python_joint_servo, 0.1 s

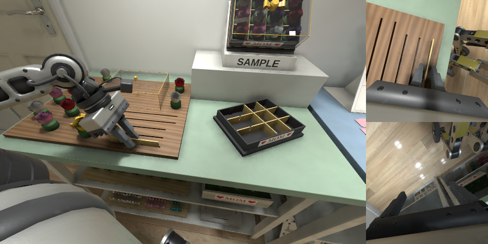R joints 133 105 -105 141 -75 115 -139, 221 -360 93, 0 0 -100, 0 100 0, 110. L joints 110 111 -105 139 -76 78 -38, 263 307 33, 17 -39 -91, -92 -40 0, 19. Torso joints 225. Base. Head 32 42. Camera 110 44 344, 62 39 -68, 53 -85 0
right.servo_j([2.328, 1.828, -1.835, 2.456, -1.303, 2.006, -2.428])
right.gripper.move(0.110)
left.servo_j([1.923, 1.936, -1.832, 2.424, -1.332, 1.366, -0.661])
left.gripper.move(0.019)
torso.move(0.225)
base.move(0.000, 0.000, 0.000)
head.move(0.561, 0.741)

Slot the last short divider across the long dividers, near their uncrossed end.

left.gripper.move(0.000)
